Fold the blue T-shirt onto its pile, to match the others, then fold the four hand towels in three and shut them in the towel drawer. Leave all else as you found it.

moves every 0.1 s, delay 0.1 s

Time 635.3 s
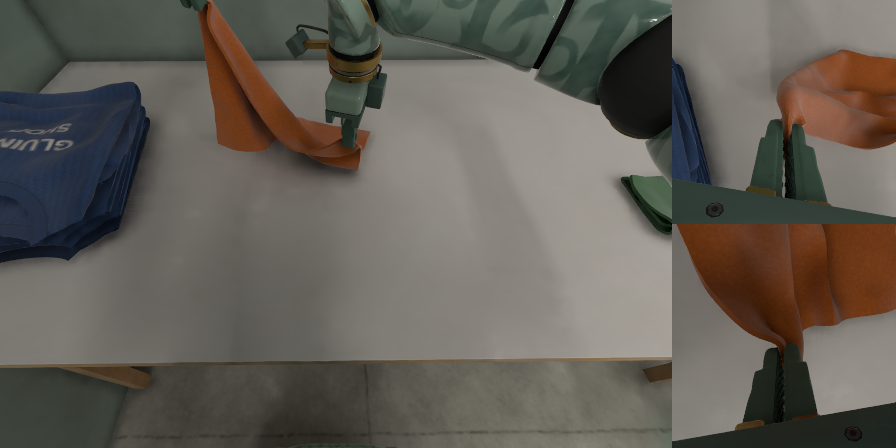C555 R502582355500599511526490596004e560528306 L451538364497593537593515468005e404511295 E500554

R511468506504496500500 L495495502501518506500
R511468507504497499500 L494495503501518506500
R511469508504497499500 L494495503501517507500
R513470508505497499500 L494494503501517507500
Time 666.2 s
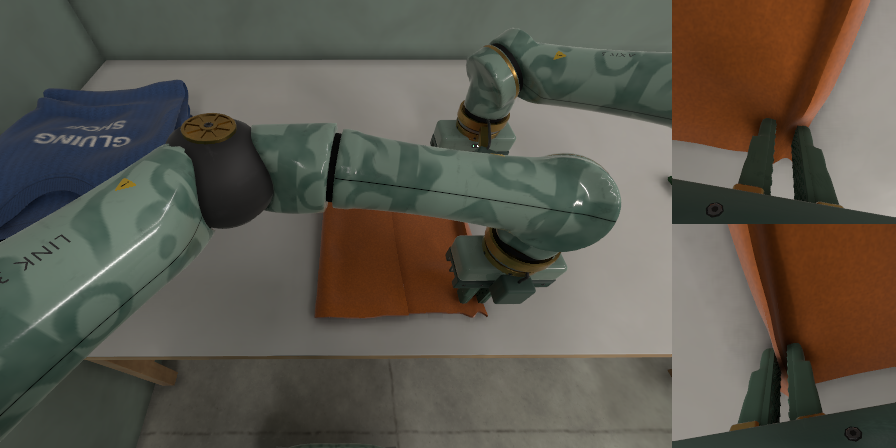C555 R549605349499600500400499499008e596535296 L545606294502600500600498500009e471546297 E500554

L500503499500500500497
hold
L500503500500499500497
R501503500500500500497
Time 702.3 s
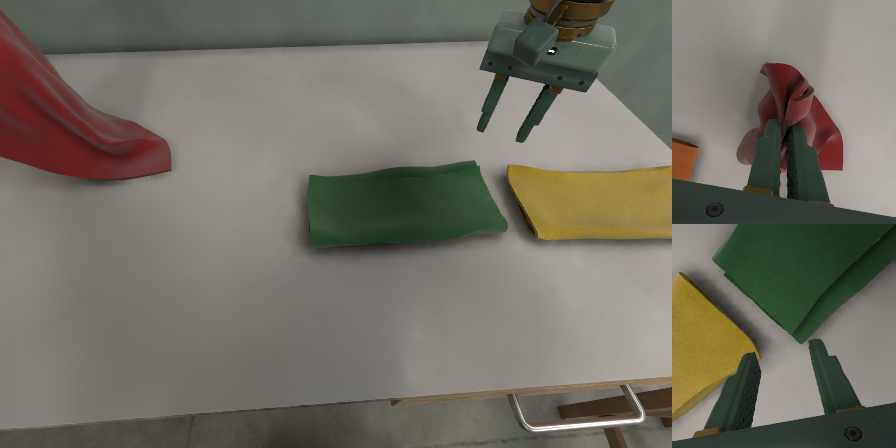C555 R552566338500600500410500544040e603519287 L383526356494592538599500515007e380523280 E500554

hold
hold
hold
hold
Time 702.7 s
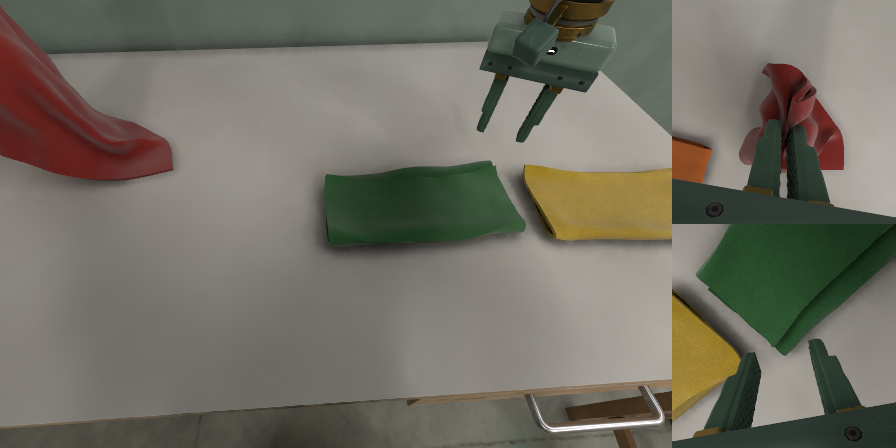C555 R552566338500600500410500544040e602518287 L383526356494592538599500515007e380523280 E500554

hold
hold
hold
hold
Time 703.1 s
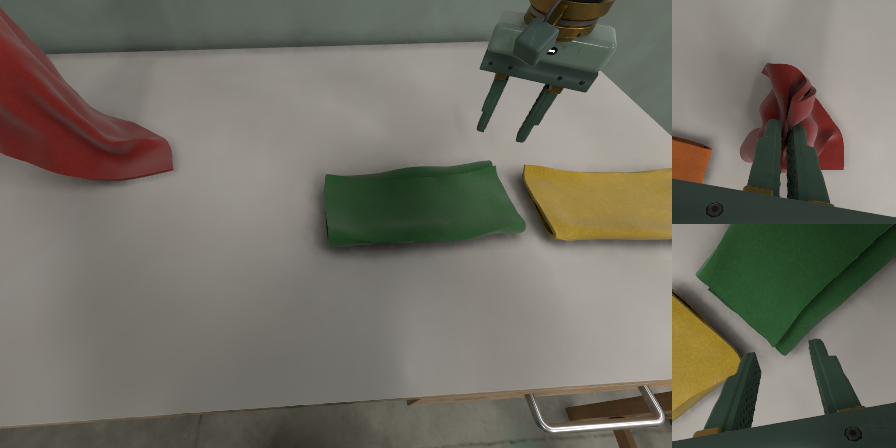C555 R552566338500600500410500544040e603518287 L383526356494592538599500515007e380523280 E500554

hold
hold
L501499499 B500501500
L502499499
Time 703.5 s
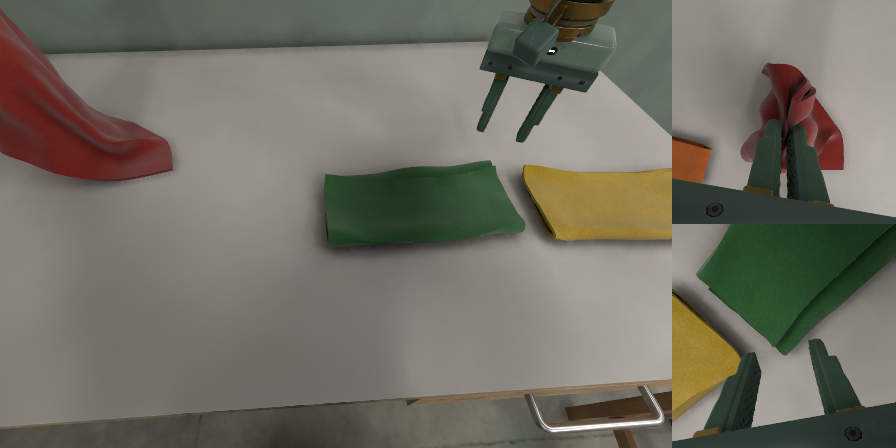C555 R552566338500600500410500544040e603519287 L383526356494592538599500515007e380523280 E500554

L503499500 B500502501
L504499500 B500504501
L505499500 B499505500
L506499500 B499505500
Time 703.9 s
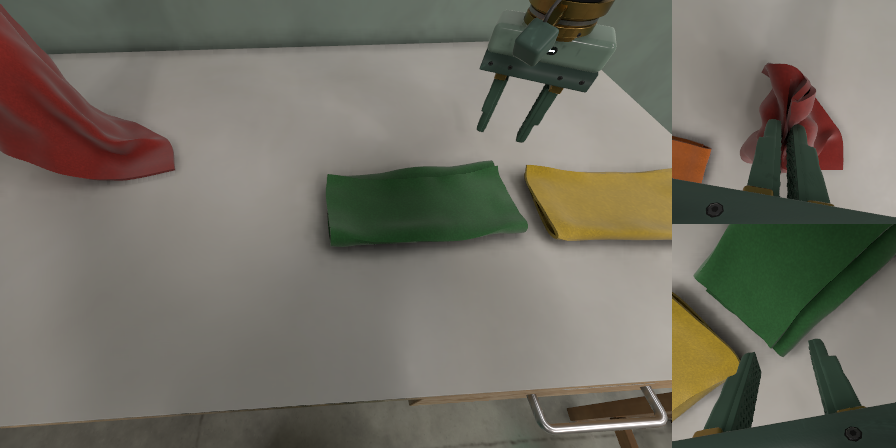C555 R552566338500600500410500544040e603519287 L384526357494592538599500515007e380522280 E500554

L508498500 B500506501
L509499501 B500507501
L508500501 B499508501
L510499500500500500500 B499509502
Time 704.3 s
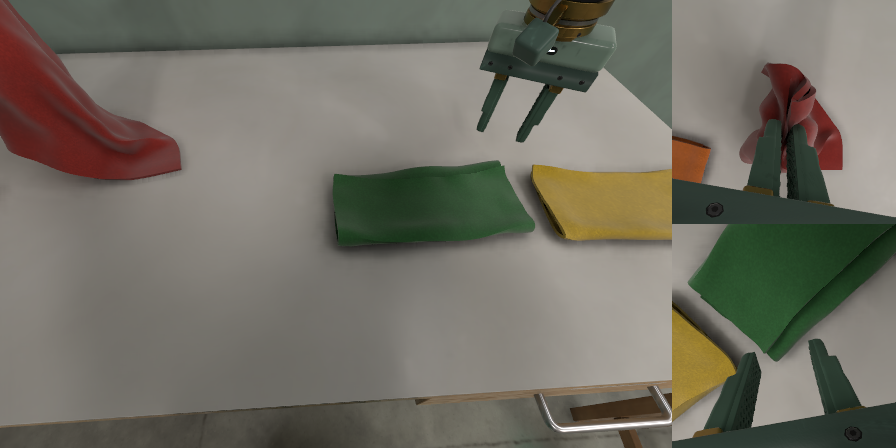C555 R552566338500600500410500544040e603518287 L387526357494592538599500515007e381522281 E500554

L511498501 B499510502
L512500502 B499511501
L513500502500501500500 B499512501
L514498501 B499512502
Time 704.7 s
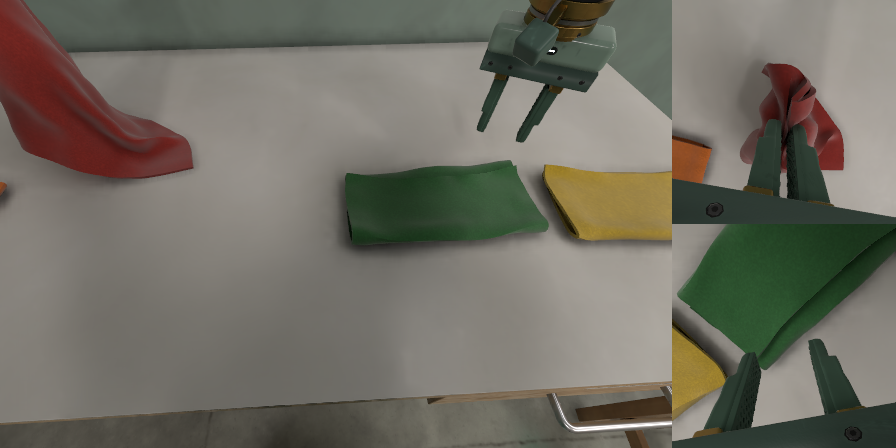C555 R552566338500600500410500544040e603519287 L392526358494592538599501515007e382522282 E500554

L515498501 B499513502
L516499501 B499514502
L516500502 B498514502
L517499502 B498514502
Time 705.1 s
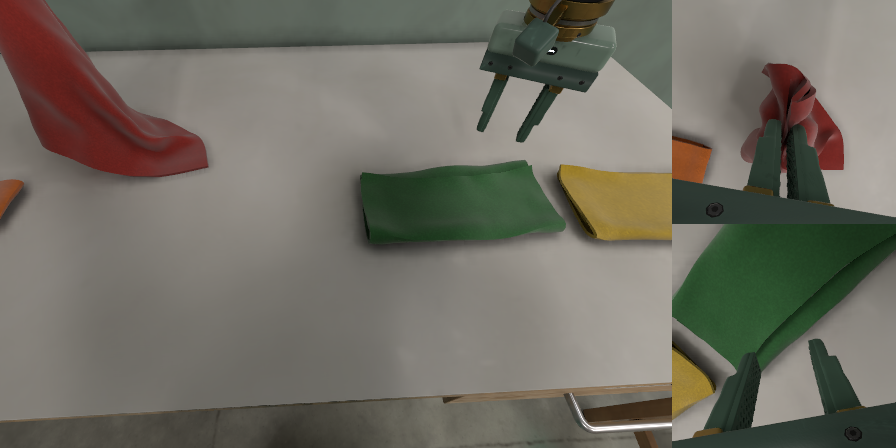C555 R552566338500600500410500544040e603519287 L398526359494592538599501514007e384521284 E500554

L518499501 B499515502
L518499502 B499516502
L518500503500501499500 B499516502
L519499502 B498516502
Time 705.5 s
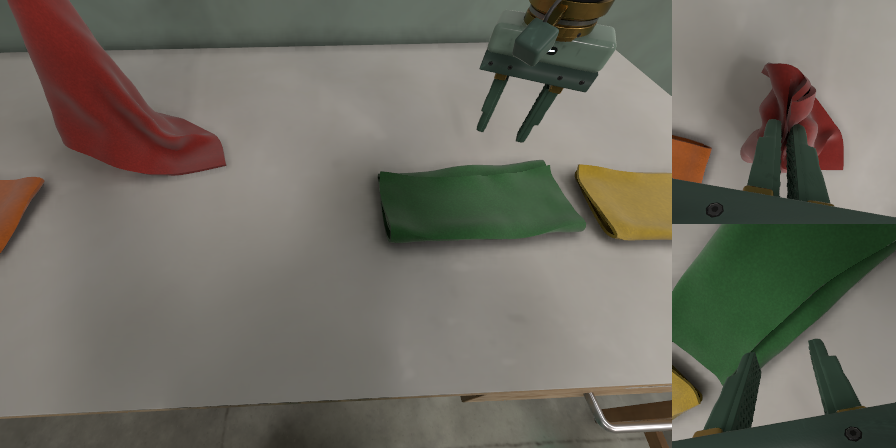C555 R552566338500600500410500544040e603518287 L406526360494592538599501514007e387520286 E500554

L520499502 B498517502
L520498502 B499517502
L519499502e510500507 B499517503
L520499502500500500500 B498517503
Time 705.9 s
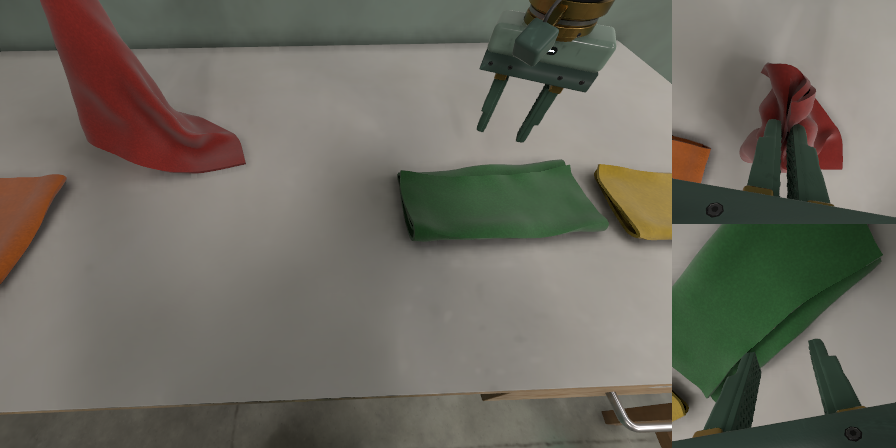C555 R552566338500600500410500544040e602519287 L415526361495592538599500513007e391519289 E500554

L520499502 B498518502
L520498501501501500500 B498518502
L520500502 B499517503
L520500502 B499517503
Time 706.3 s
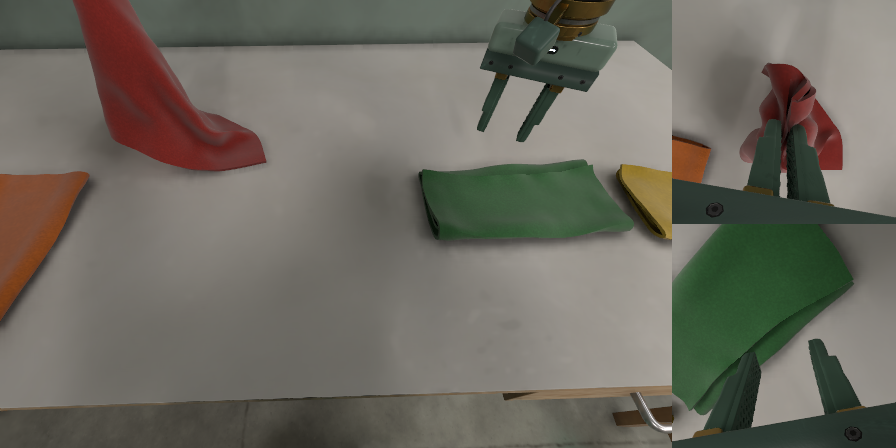C555 R552566337500600500410500544040e603518287 L423526362495592539599500512007e395518291 E500554

L520499502 B498517502
L519499501500500500500 B498517502
L519498501 B499517502
L519499502 B499516502
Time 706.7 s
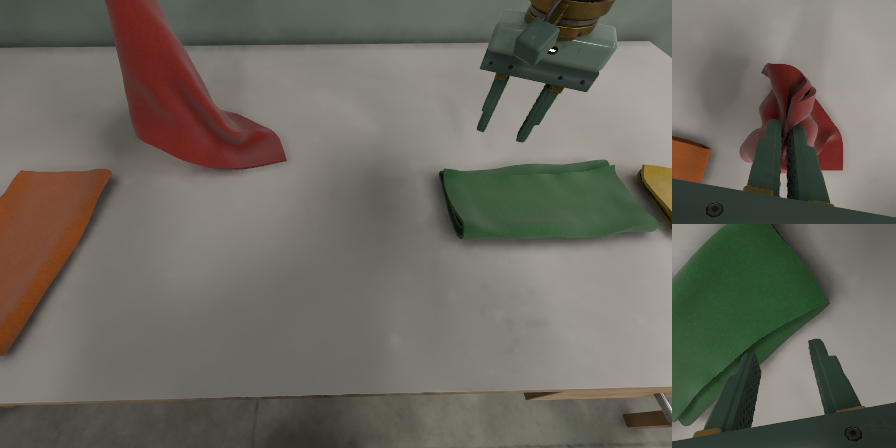C555 R552566337500600500410500544040e603518287 L432526363495592539599500511007e399517293 E500554

L519499502500501500500 B498516502
L518498501 B498515502
L517499501 B499515502
L517500502 B499515503
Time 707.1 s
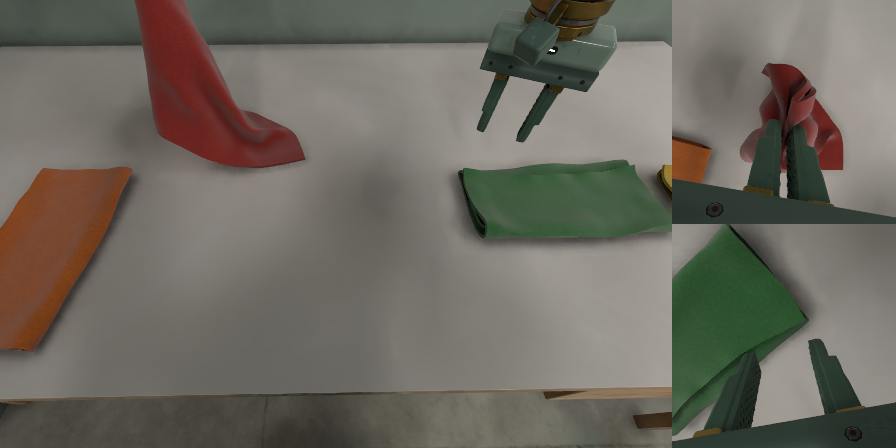C555 R552566337500600500410500544040e603518287 L440526364496592539599500510007e405515295 E500554

L516500502 B499514502
L514498500e511501504 B499513502
L515498500 B499512502
L514500501500500500500 B499512501
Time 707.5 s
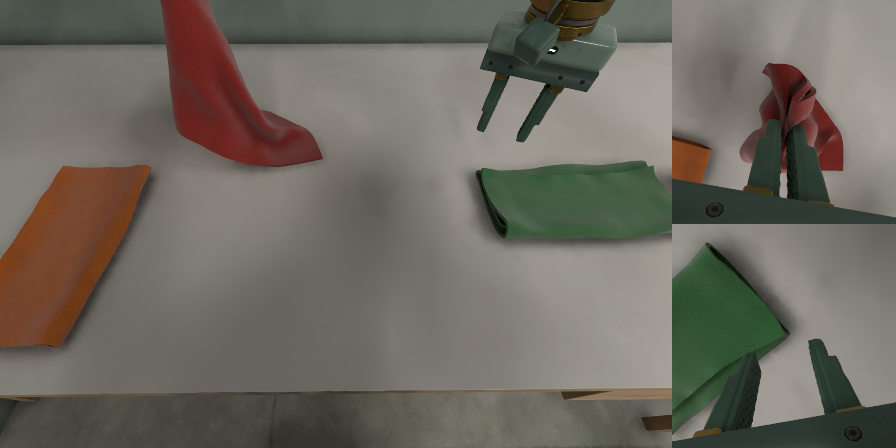C555 R552566337500600500410500544040e602518287 L447526365496592539599500510007e410515298 E500554

L513499501 B499511501
L512499500 B499510502
L511499500 B499509502
L509499500500501500500 B499509501
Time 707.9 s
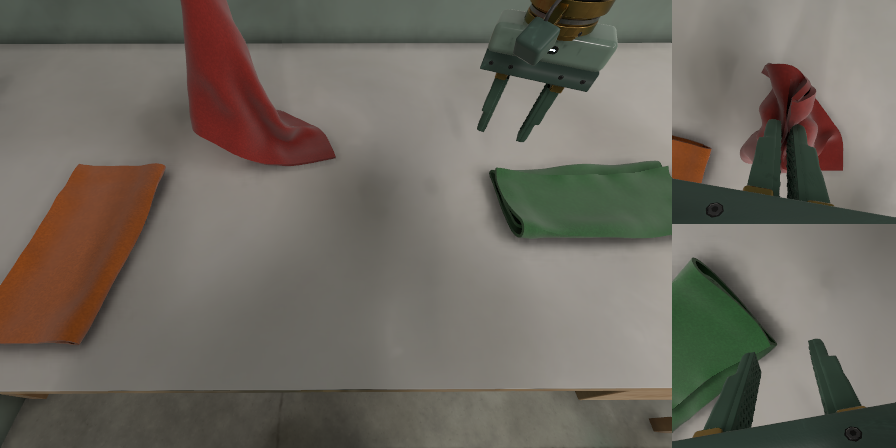C555 R552565337500600500410500544040e603518287 L452526366496592539599500510007e414514298 E500554

L509499500 B499508501
L508499500 B499507501
L507499500 B500506501
L506499500 B500505500
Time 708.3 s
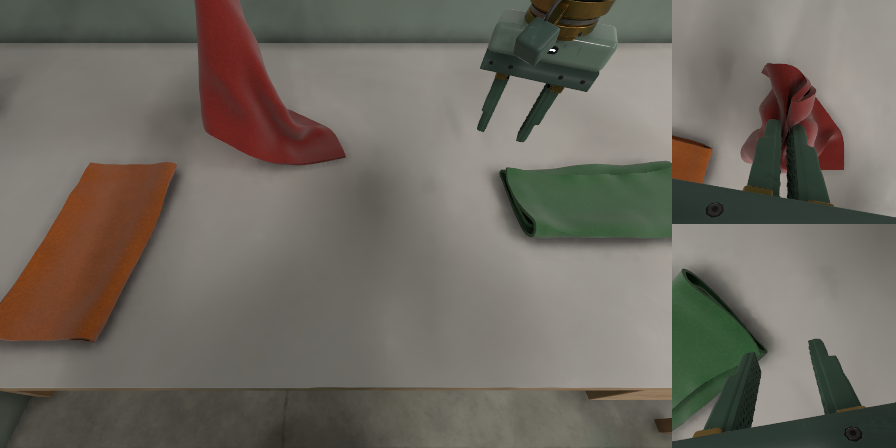C555 R552565337500600500410500544040e603518287 L456526366496592538600500509007e417514299 E500554

L504499500 B499504500
L503499499 B499503501
hold
L501499500
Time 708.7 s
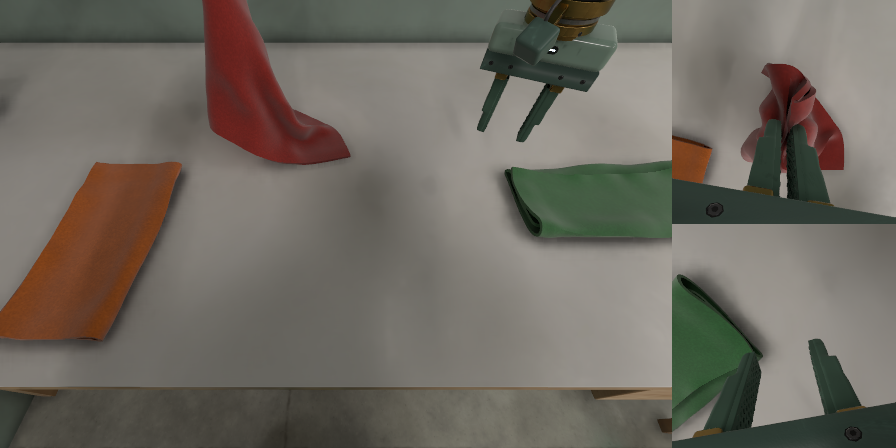C555 R552565337500600500410500544040e603518287 L458526366496592539600500509007e418513299 E500554

hold
hold
hold
hold
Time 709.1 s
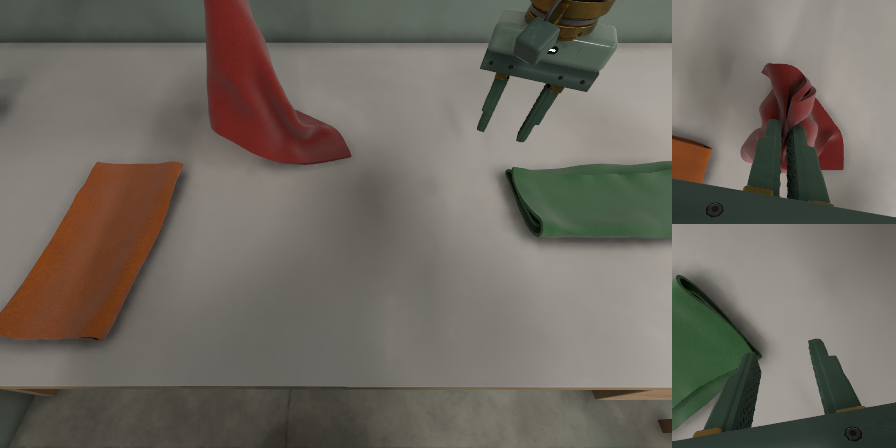C555 R552566337500600500410500544040e603518287 L458526367496592539600500509007e419513299 E500554

hold
hold
hold
hold
